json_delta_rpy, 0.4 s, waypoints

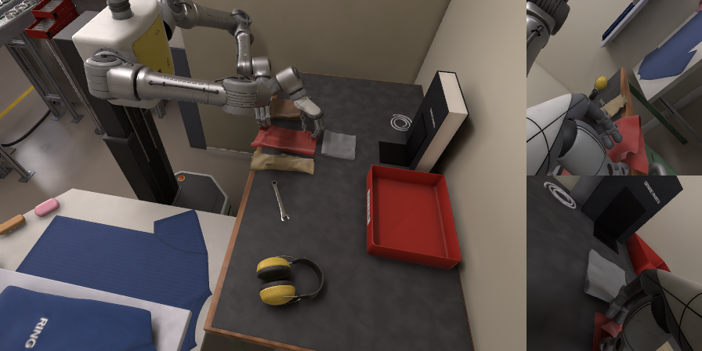R 702 39 952, 3 -21 -98, 90 -42 12, 27, tips 15 29 134, 25 72 136, 7 72 136, -12 73 131. L 497 58 952, 19 -31 -93, -12 93 -34, 27, tips 15 -29 134, 24 -72 135, 7 -72 135, -11 -73 131. Base. Camera 689 -902 1820, -12 61 -78, 98 19 -1

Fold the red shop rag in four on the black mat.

{"right": {"position": {"x": 6.2, "y": 7.8, "z": 33.0}, "rotation": {"roll": 3.0, "pitch": 0.3, "yaw": 1.5}, "grip": 0.28, "thumb": {"thumb_x": 0.2, "thumb_y": -1.6, "thumb_z": 0.0}, "index": {"index_x": 0.0, "index_y": 1.2, "index_z": 0.2}, "middle": {"middle_x": 0.0, "middle_y": 1.2, "middle_z": 0.1}, "ring": {"ring_x": 0.0, "ring_y": 1.2, "ring_z": 0.0}}, "left": {"position": {"x": 0.7, "y": 10.3, "z": 17.9}, "rotation": {"roll": 0.6, "pitch": 1.0, "yaw": 0.6}, "grip": 0.28, "thumb": {"thumb_x": 0.1, "thumb_y": 1.2, "thumb_z": 0.0}, "index": {"index_x": 0.0, "index_y": -1.0, "index_z": 0.0}, "middle": {"middle_x": 0.0, "middle_y": -1.1, "middle_z": 0.0}, "ring": {"ring_x": 0.0, "ring_y": -1.0, "ring_z": 0.0}}, "base": {"forward": -0.1, "left": 0.0, "turn_left": 0.0}}
